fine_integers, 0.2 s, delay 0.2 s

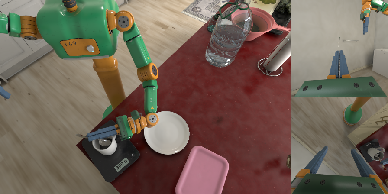R 347 -253 299, 0 0 -100, 0 100 0, 80. L 466 44 181, 29 -93 23, -96 -28 8, 2. Camera 662 242 755, -51 0 -86, 6 100 -4
34698,-25266,29853,4,-31401,-5,8000,46632,4422,18072,12504,-8360,14907,167

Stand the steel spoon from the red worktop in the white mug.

34650,-25268,29861,5,-31407,-4,8000,46646,4660,15042,12554,-8510,14816,0
